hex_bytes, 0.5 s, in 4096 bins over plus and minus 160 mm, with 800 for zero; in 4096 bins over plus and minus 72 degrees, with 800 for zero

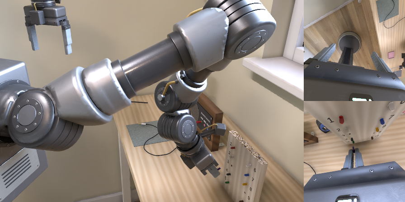R 174 530 596, 55 82 17, 29 0 -96, 7. L -304 231 803, 0 100 0, 94 0 -35, 110. Camera 631, 0 46 89, 100 0 0

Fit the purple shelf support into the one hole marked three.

9027ED86B7FB661801FFF800801800800800800000
